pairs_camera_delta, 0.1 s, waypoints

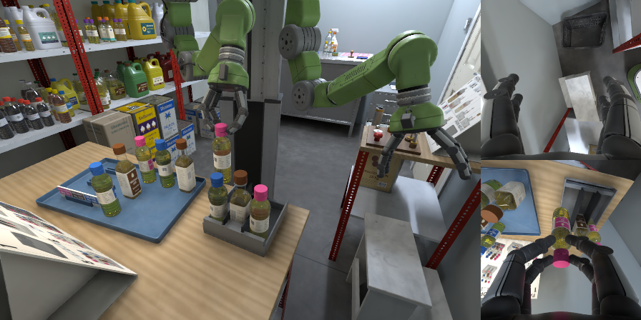R -41 -78 578, -12 98 12, 96 15 -23, 13, tips 18 -15 147, 18 14 147, -18 19 145, -18 -19 145. L 401 24 533, 20 97 15, -68 3 73, 126, tips 18 74 147, 18 -74 147, -18 -74 147, -18 74 147. Base. Camera 472, -1 -86 -52

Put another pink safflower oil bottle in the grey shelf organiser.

R: position x=+30 y=+4 z=-8 rotation rx=-0.3 ry=-1.8 rz=-1.7 grip=-1 thumb thumb_x=+0 thumb_y=+0 thumb_z=+0 index index_x=+0 index_y=+0 index_z=+0 middle middle_x=+0 middle_y=-12 middle_z=-5 ring ring_x=+0 ring_y=+12 ring_z=-4 | L: position x=+1 y=+0 z=+0 | base forward=+0 left=+0 turn_left=+0.0
